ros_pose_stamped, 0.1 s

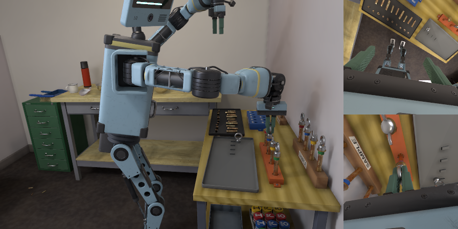R 565 -378 134, 1 -1 -100, -94 33 -1, 7. L 453 26 536, 1 0 -100, 0 -100 0, 110. Base. Camera 72 -1334 558, 8 95 -31, 99 -10 -6
right_pose: {position: {x: 0.5646, y: -0.3782, z: 0.1336}, orientation: {x: -0.577, y: 0.817, z: -0.004, w: 0.001}}
right_gripper: {position: 0.0068}
left_pose: {position: {x: 0.4534, y: 0.0262, z: 0.5360}, orientation: {x: -1.000, y: 0.000, z: -0.004, w: 0.001}}
left_gripper: {position: 0.1100}
base: {forward: 0.0000, left: 0.0000, turn_left: 0.000}

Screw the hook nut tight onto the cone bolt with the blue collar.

right_pose: {position: {x: 0.5642, y: -0.3774, z: 0.1336}, orientation: {x: -0.563, y: 0.826, z: -0.003, w: 0.000}}
right_gripper: {position: 0.0004}
left_pose: {position: {x: 0.4533, y: 0.0263, z: 0.5363}, orientation: {x: -1.000, y: 0.000, z: -0.004, w: 0.001}}
base: {forward: 0.0000, left: 0.0001, turn_left: 0.000}
